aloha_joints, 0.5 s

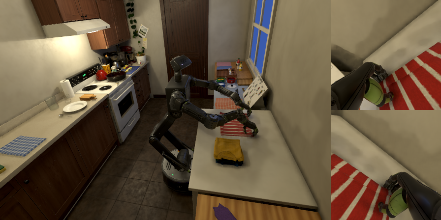R joints 72 30 -89 80 42 -57 64, 618 -133 835, 2 3 -100, 100 0 2, 43, tips 15 18 123, 21 76 125, 4 76 124, -13 74 122, -28 76 109. L joints 65 31 -78 82 37 -62 59, 614 142 836, 3 -2 -100, -100 0 -3, 44, tips 15 -19 124, 21 -79 126, 4 -77 126, -12 -74 122, -28 -76 109. Torso joints 412. Base. Camera 335 -1423 1795, -27 83 -49, 96 25 -11
[1.139, 0.548, -1.360, 1.430, 0.654, -1.074, 1.028, 0.45, 0.015, -0.019, 0.124, 0.021, -0.079, 0.126, 0.004, -0.077, 0.126, -0.012, -0.074, 0.122, -0.028, -0.076, 0.109, 1.261, 0.531, -1.548, 1.395, 0.739, -0.995, 1.114, 0.44, 0.015, 0.018, 0.123, 0.021, 0.076, 0.125, 0.004, 0.076, 0.124, -0.013, 0.074, 0.122, -0.028, 0.076, 0.109, 0.412, 0.000, 0.000, 0.000]

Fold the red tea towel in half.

[1.135, 0.542, -1.361, 1.412, 0.660, -1.066, 1.021, 0.37, 0.015, -0.022, 0.124, 0.021, -0.076, 0.125, 0.004, -0.078, 0.125, -0.012, -0.075, 0.122, -0.028, -0.076, 0.109, 1.257, 0.523, -1.550, 1.378, 0.740, -0.987, 1.107, 0.29, 0.016, 0.035, 0.121, 0.021, 0.069, 0.124, 0.004, 0.074, 0.125, -0.013, 0.073, 0.122, -0.028, 0.075, 0.109, 0.412, 0.000, 0.000, 0.000]
